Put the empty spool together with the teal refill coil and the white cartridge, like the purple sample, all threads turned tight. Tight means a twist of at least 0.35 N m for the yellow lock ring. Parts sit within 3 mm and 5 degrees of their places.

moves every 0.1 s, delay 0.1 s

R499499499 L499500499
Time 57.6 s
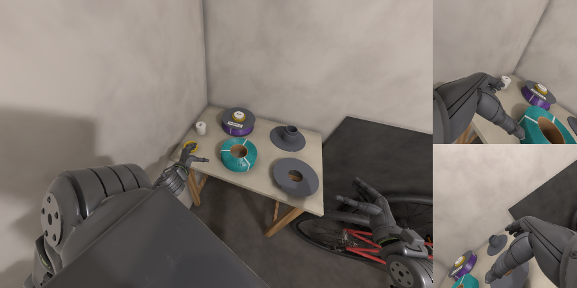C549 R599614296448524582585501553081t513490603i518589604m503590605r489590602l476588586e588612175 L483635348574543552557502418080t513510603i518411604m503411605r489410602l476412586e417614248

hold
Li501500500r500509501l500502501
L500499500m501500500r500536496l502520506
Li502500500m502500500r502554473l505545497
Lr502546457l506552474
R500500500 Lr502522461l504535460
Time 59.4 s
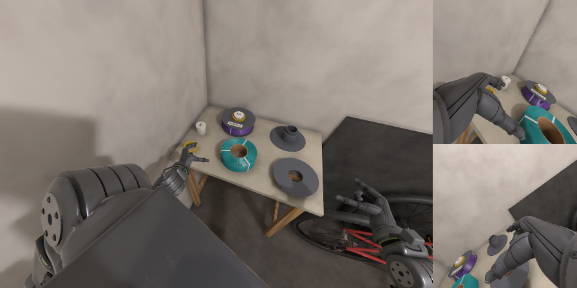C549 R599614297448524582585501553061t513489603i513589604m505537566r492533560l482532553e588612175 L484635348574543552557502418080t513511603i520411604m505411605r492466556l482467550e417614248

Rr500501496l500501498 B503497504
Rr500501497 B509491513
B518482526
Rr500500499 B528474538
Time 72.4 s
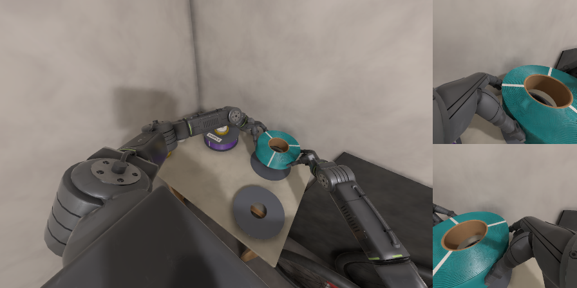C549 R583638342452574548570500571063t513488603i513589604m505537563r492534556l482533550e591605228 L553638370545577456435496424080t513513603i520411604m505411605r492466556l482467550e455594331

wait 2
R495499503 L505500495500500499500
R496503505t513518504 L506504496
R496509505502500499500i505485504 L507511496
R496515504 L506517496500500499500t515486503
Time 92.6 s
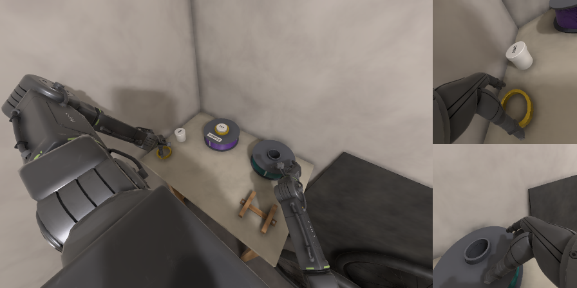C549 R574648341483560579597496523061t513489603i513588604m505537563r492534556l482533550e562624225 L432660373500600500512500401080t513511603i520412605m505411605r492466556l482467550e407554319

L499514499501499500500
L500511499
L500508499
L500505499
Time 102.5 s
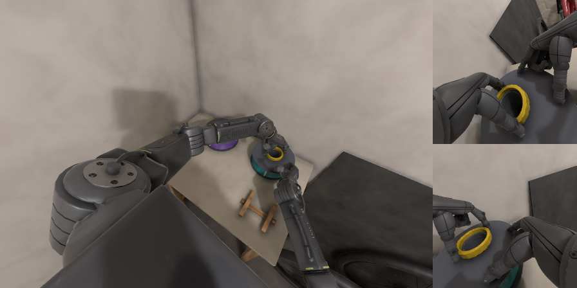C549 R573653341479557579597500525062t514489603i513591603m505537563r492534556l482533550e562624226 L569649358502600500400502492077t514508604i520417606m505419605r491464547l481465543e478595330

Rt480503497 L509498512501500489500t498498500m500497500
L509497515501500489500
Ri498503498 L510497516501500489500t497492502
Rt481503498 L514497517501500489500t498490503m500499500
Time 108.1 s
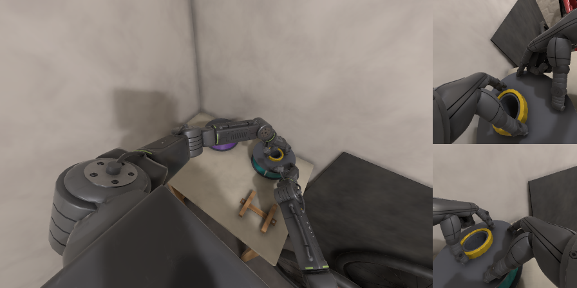C549 R574653341480558579597500525062t515490603i513591603m505537563r492534556l482533550e562624226 L572650357509600501401509492080t520509603i520416606m505414606r491464547l481465543e478596330

Ri498502498 L496500501
Rt477502496 Lt502502501
Lt507505501
hold
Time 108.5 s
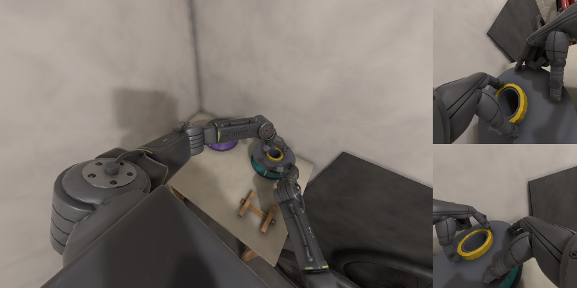C549 R573653341480558579597500525062t515489603i513591603m505537563r492534556l482533550e561624226 L569651358500600501400500492078t505504603i521413605m505414606r491464547l481465543e478594330

Rt476503496 Li499502501
Ri498503498
Lt501497501i499500500m500502500r500502509l501502508
Lt500494501i499499500m500504500
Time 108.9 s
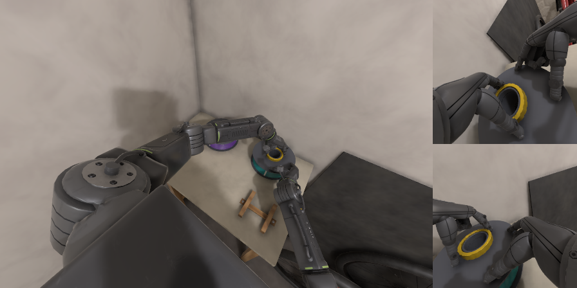C549 R573653341480558579597500525062t514489603i513591603m505537563r492534556l482533550e561624226 L569651358500600501400500492080t512509604i521413605m505414606r491464547l481465543e478594330

L500500500t500493501
Rt476503495 Lt500495500m500499500l500500502
Lt500497500m500499500
Lt500489501i499507502m500507500r500500499l500500499
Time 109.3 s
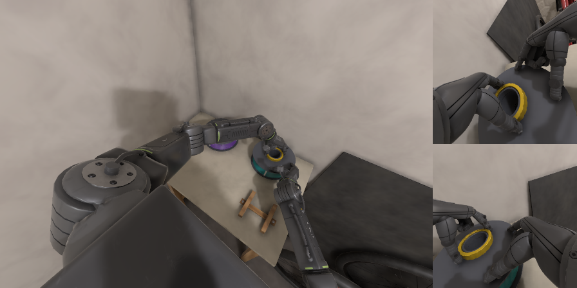C549 R573653341480558579597500525062t514489603i513591603m505537563r492534556l482533550e561624226 L569651358500600501400500492077t513503605i520412605m505415605r491466556l482467550e478594330

Lt501473501i499515503m500515500r500500497l501500498
Lt502461497i499521504m500521499
Rt477502496 Ll501500498
Rt478502496 L499501500500504500500t502461496i499520503r500500498l501500498
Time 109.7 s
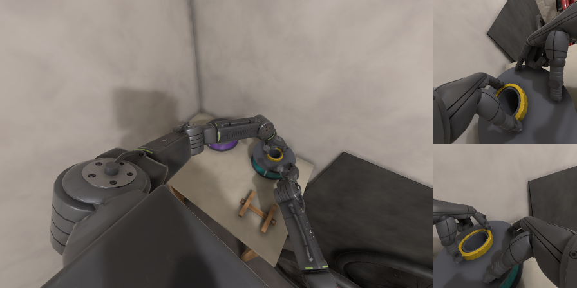C549 R573653341480558579597500524062t514489603i513591603m505537563r492534556l482533550e561624226 L569651358500600501400501492073t513501605i520415605m505417605r491466553l482467549e478594330

Rt479502496 L500501500500507500500m500519498r500500498
Rt480501496 L500501500500510500500r500500498l500500498
Rt480501497 L500501500500511501500
Ri499502498 L500501500500512501500r500500498l500500498
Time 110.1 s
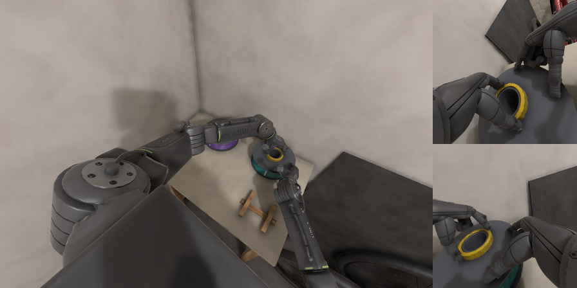C549 R574653341480558579597500525062t515489603i513591603m505537563r492534556l482533550e561624226 L569651358501600501400501498072t513500605i521415606m505417605r491466551l483467547e479594330

Rt481501497 L500501499500512500500
L500501499500512500500
Rt481501497i498502498 L500501499500511500500t500461496r500499498l500499499
Rt480501497i498502498 L500500500500511500500
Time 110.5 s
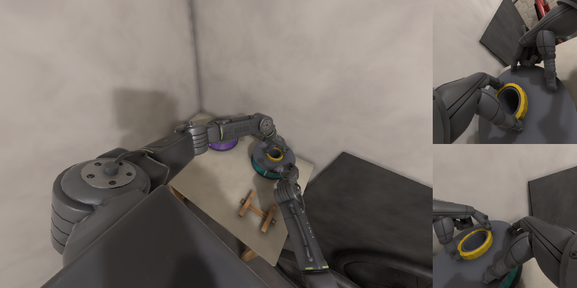C549 R574653341480558579597500525062t515489603i513591603m505537563r492534556l482533550e561624226 L569651358500600500401500511072t514500605i520415606m505417605r492466550l482467545e481594330

Ri498502498 L500500500500511500500
Ri498502498 L500500500500512500500
L500501500500512500500r500499499l500499499
Rt479502497 L500501499500512500500
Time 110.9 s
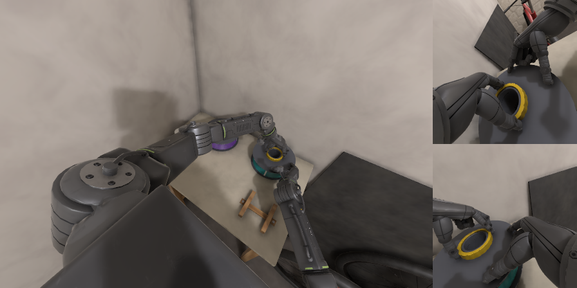C549 R574653341480558579597499525062t515489603i513590603m505537563r492534556l482533550e561624226 L569651359501600500403500524072t514500605i520415606m505417605r492465548l482466544e484593329

Ri498503498 L500500499500511500500t499461496
Rt478502497 L500500500500511500500
L500500500500512500500
Rt478502496 L500500500500512500500
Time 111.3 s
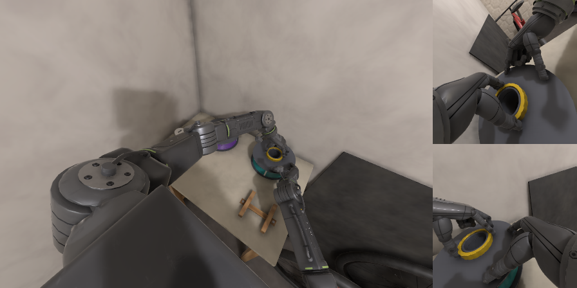C549 R574653341480558579597500524062t515489603i513591603m505537563r492534556l482533550e561624226 L569651358501600500406501535072t514500605i520415606m505417605r492464547l482465543e489592329

L500500500500512500500
L500500500500511500500
Rt476502496 L500500500500511500500t498461496i499519503m501520499
hold
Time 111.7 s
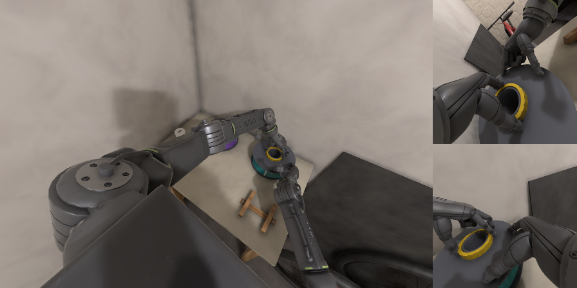C549 R574653341480558579597500524062t515489603i513591603m505537563r492534556l482533550e561624226 L569651359501600500412501548072t514500605i520415606m505417605r492464547l482465543e495589327

Rt477502496i498502498
Ri498502498 L500500499500502500500
Ri498502498
Rt476502496i498502498
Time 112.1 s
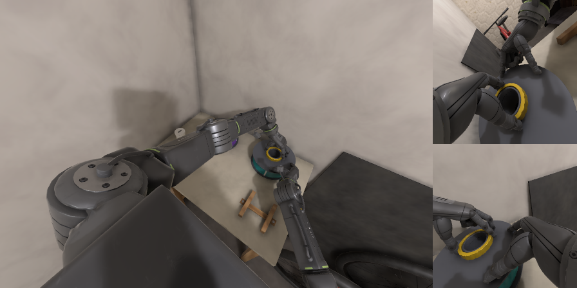C549 R574653341480558579597500524062t515489603i513591603m505537563r492534556l482533550e561624226 L569651359501600500415501553072t514500605i521415606m505417605r492464547l482465543e499587326

Ri498502498
Ri498502498 Lt498480500i499509502m500510500
Rt477502496 Lt500499500i499500500m500500501
Lt500501500i500499500m500499500
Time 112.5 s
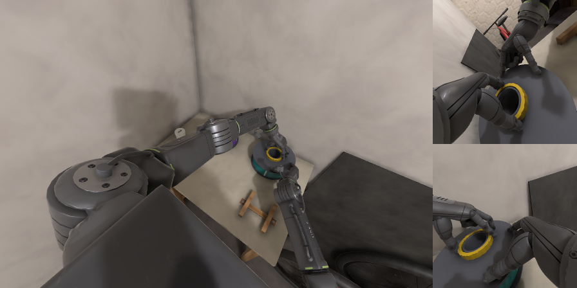C549 R574653341480558579597500524062t514489603i513591603m505537563r492534556l482533550e561624226 L569651359501600500416501554072t514500605i521415606m505417605r492464547l482465543e499587326

Rt476503496 Lt500501500i500499500m500498500
Rt476503495 Lt500501500m500498500
Lt499501500m500497500
Ri499502498 Lt499502500
Rt475503495i499502498
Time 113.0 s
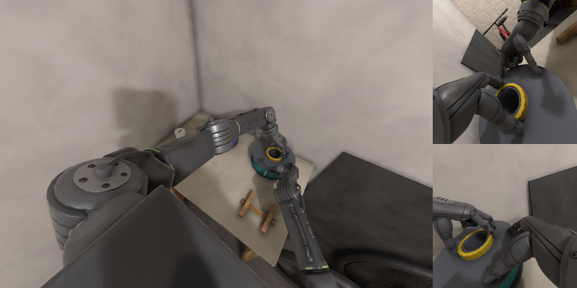C549 R574653341480558579597500524062t514489603i512591603m505537563r492534556l482533550e561624226 L569651359501600500416501554078t514504605i521413605m505413606r492464547l482465543e499587326

Ri499502498 Lt500501500
Rt477503496i499502498
Ri499502498
Ri499502498
Rt478503496
Li500501500
Rt479502497
Rt480502497
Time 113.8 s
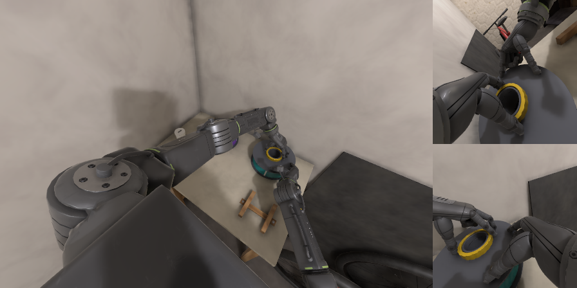C549 R573653341480558579597500524062t515489603i513591603m505537563r492534556l482533550e561624225 L569651359501600500416501554080t514505605i521413605m505412606r492464547l482465543e499587326

Rt481502497
Rt481502498
hold
Rt482502498i498503498
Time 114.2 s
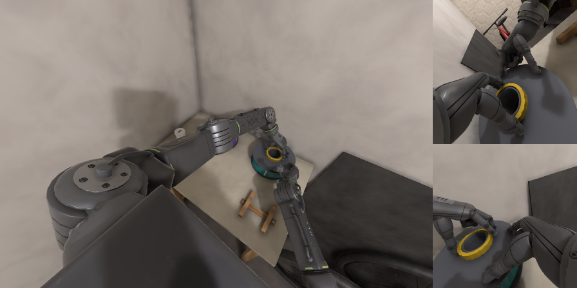C549 R574653341480558579597500524063t515489603i513590603m505537563r492534556l482533550e561624225 L569651359501600500416501554080t514505605i520413605m505412606r492464547l482465543e499587326

hold
Rt481502498
L499500499500499500500
L499500499500497500500
Rt479503498i497503498 L499500499500494500500
L500500499500490500500
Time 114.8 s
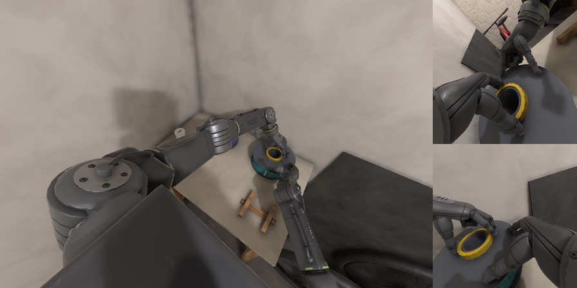C549 R573653341480558579597499525062t516489603i513591603m505537563r492534556l482533550e561624225 L569651359501600500416501554080t514505605i520413605m505412606r492464547l482465543e498588326

Rt479503497 L500499499500486500500
Rt479503497 L500500500500482500500e475507507
L500500500500479500500m500499500
Rt478503497 L500500499500478500500
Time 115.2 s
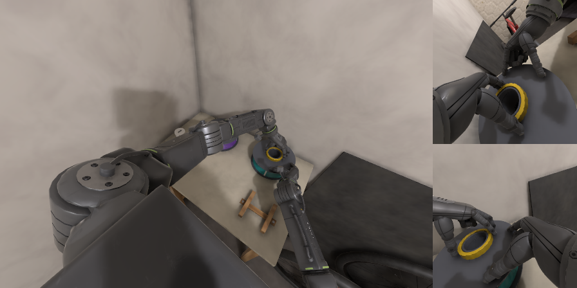C549 R573653341480558579597500525062t515489603i513591603m505537563r492534556l482533550e561624225 L569651359500600500409500540080t514505605i521413605m505412606r492464547l482465543e491591328

L501500498500477500500i500499500
L501500498500477500500
L501500499499478500500t500501500r500500501l500500501
Rt478503496 L501499499499480500500t500501499
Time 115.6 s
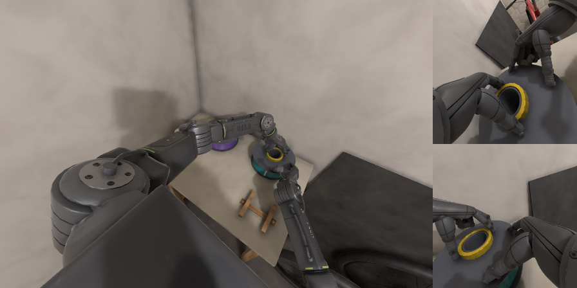C549 R574653341480558579597500525062t515489603i513591603m505537563r492534556l482533550e561624225 L569651359500600500401500515080t513506605i521412605m505411606r492464547l482465543e483593330

L501499499500484500500t500501500
Rt477503496i498502498 L501499499500489500500
Ri498502498 L501500499500493500500
hold
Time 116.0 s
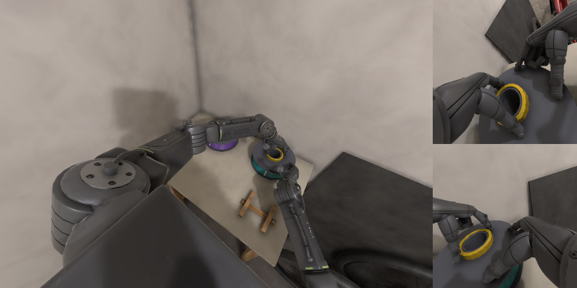C549 R574653341480558579597500525062t515489603i512591603m505537563r492534556l482533550e561624226 L569651358500600500400500495080t513507604i521412605m505411606r492464548l481465544e480593331

Rt478503496
L500500500
Rt479503497
Rt481502497
Lt500499500i499503500m500502499r500502507l501502506
Lt499497500i499505500m500504499
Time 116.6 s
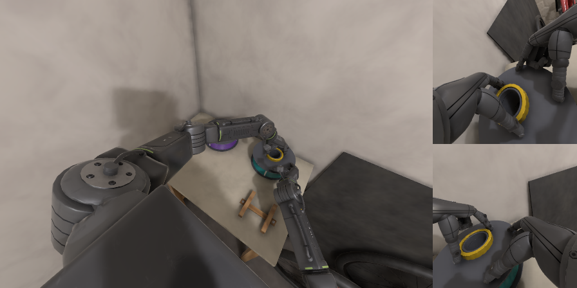C549 R574653341480558579597500525062t515489603i512591603m505537563r492534556l482533550e561624226 L570651358500600500400500492080t513507604i521412605m505411606r492464548l481465544e479593331

Rt482502498 Li499505500m500504500
Ri499502498 Lt500501500i500506500m500506500
Rt484502498 Li500501500m500506500
Rt483502498i498502498 Lm500505500
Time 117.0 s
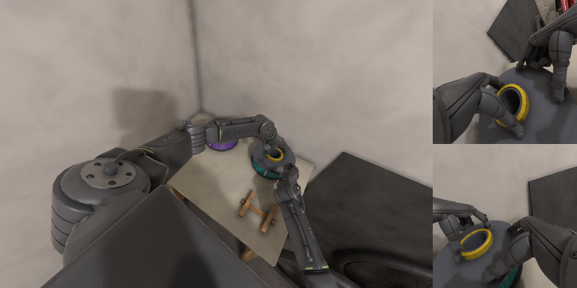C549 R574653341480558579597499525062t515489603i513591603m505537563r492534556l482533550e561624225 L570651358500600500400500492078t513507604i520417605m505416605r492466555l482467550e479593331

Lt500499500i500503500m500501500
Rt482502498 Lt500485503i500510501m500507500r500500499l500500499
Lt500470502i499517501m500515499r500500497l500500498
Lt501460500i499522500m500520498l501500498
